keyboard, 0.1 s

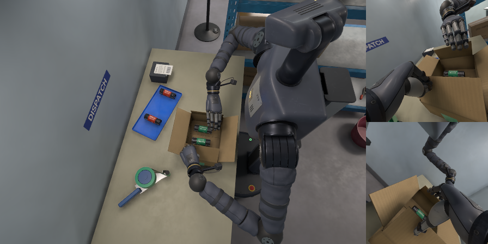R 101 972 453, -6 93 -37, 8 -36 -93, 96, tips 15 -13 123, 21 106 124, 4 106 125, -13 107 122, -28 102 103. L -12 997 302, 8 90 43, 41 36 -84, 0, tips 14 -41 124, 21 -50 125, 4 -49 124, -12 -51 122, -28 -53 110. Base. Camera 1164, -6 91 42, 100 7 0

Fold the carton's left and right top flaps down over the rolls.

R> a2 f11 s11 i3 l1 x1 thumb 0 1 0 L> d1 f9 w7 k2 e3 j2
